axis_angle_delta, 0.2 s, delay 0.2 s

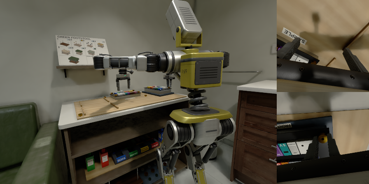R 563 -114 893, 0 0 -100, -88 -48 0, 22. L 402 364 926, 0 0 -100, -65 76 0, 110. Base. Camera -634 421 1075, 97 -17 -18, -18 -98 -4

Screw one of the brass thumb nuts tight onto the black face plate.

right position: 0.0 0.0 0.1; rotation: 0.00 0.00 -1.00 51.5; gripper: 3.2
left position: 0.0 0.0 0.0
base: 0.0 0.0 0.0
